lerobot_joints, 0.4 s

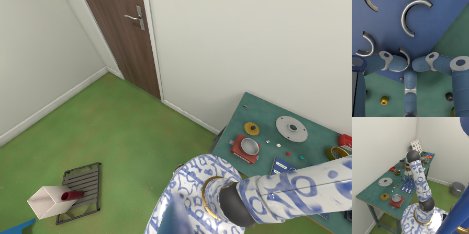R joints 29 33 -25 101 18 50 -63, 371 -351 12, 0 0 -100, 100 1 0, 9, tips 0 -15 133, 10 6 133, -10 6 132. Torso joints 419. Base. Camera -6 189 626, 40 28 -87, 58 -82 0
{"j1.pos": 29.2, "j2.pos": 32.9, "j3.pos": -25.4, "j4.pos": 101.1, "j5.pos": 17.9, "j6.pos": 49.8, "j7.pos": -63.2, "grip.pos": 7, "thumb_x.pos": 0.0, "thumb_y.pos": -14.8, "thumb_z.pos": 132.9, "index_x.pos": 9.8, "index_y.pos": 6.0, "index_z.pos": 133.0, "middle_x.pos": -10.1, "middle_y.pos": 6.2, "middle_z.pos": 132.1, "t1.pos": 419.4, "forward.pos": 0.0, "left.pos": 0.0, "turn_left.pos": 0.0}

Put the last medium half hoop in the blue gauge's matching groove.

{"j1.pos": 29.2, "j2.pos": 32.9, "j3.pos": -25.4, "j4.pos": 101.1, "j5.pos": 17.9, "j6.pos": 49.7, "j7.pos": -63.2, "grip.pos": 10, "thumb_x.pos": 0.0, "thumb_y.pos": -15.8, "thumb_z.pos": 132.9, "index_x.pos": 13.8, "index_y.pos": 8.0, "index_z.pos": 133.0, "middle_x.pos": -13.1, "middle_y.pos": 7.1, "middle_z.pos": 132.1, "t1.pos": 419.3, "forward.pos": 0.0, "left.pos": 0.2, "turn_left.pos": 0.0}
